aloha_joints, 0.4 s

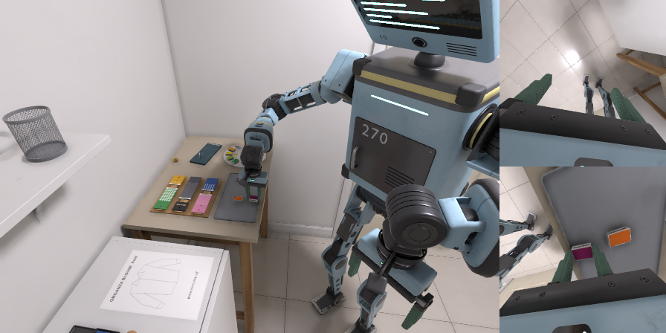R joints 41 59 -58 106 60 -80 -2, 363 -342 31, -1 0 -100, 70 -72 -1, 35. L joints 107 48 -98 97 -83 89 -132, 471 274 287, 0 0 -100, 0 -100 0, 110. Torso joints 519. Base. Camera 819 390 786, -42 -70 -57, -85 53 -3
[1.870, 0.846, -1.712, 1.690, -1.455, 1.550, -2.306, 1.00, 0.719, 1.027, -1.016, 1.852, 1.050, -1.399, -0.035, 0.32, 0.519, 0.000, 0.000, 0.000]

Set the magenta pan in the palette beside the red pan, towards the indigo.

[1.871, 0.846, -1.711, 1.691, -1.455, 1.550, -2.305, 1.00, 0.671, 1.229, -0.980, 1.976, 1.137, -1.331, -0.186, 0.30, 0.519, 0.000, 0.000, 0.000]
